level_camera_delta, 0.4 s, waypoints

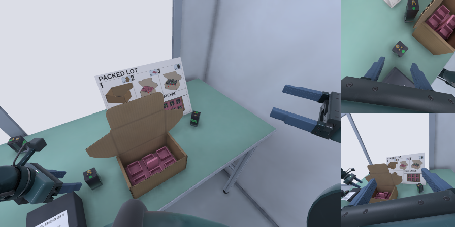R 265 215 286, -76 7 64, 64 -1 77, 110. L -302 447 203, 22 88 42, 88 1 -48, 64. Base. Camera 571, 0 67 75, 100 0 0

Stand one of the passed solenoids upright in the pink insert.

R500500500 L357506554506455500500
